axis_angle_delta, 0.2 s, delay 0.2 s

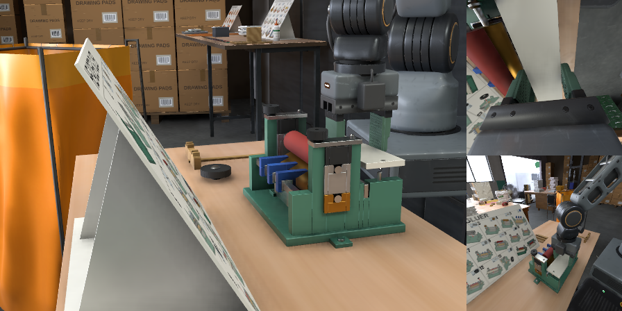R 269 295 106, 0 -1 -100, -98 -18 0, 55. Base. Camera 490 1069 297, -5 -97 -25, -100 6 -3

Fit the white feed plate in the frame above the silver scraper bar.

position: 0.4 0.2 -0.1; rotation: -0.97 -0.25 -0.03 1.1; gripper: 4.4
base: 0.0 0.0 0.0
